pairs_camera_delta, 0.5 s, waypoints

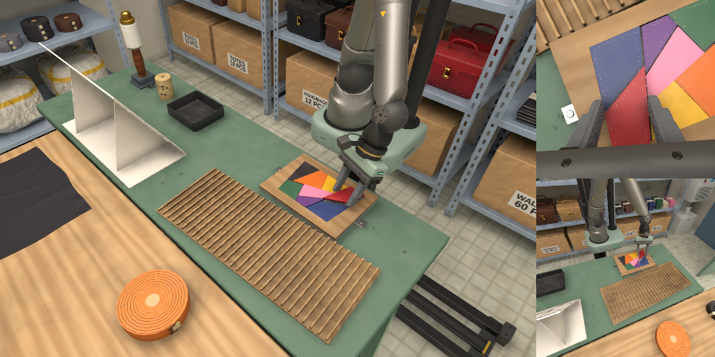R 190 39 931, -34 80 50, -46 -61 65, 48. Base. Camera 1481, -2 -71 -70

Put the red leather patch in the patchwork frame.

position x=+0 y=+5 z=+5 rotation rx=+0.7 ry=-0.3 rz=+0.0 grip=-4 | base forward=+0 left=+1 turn_left=+0.0
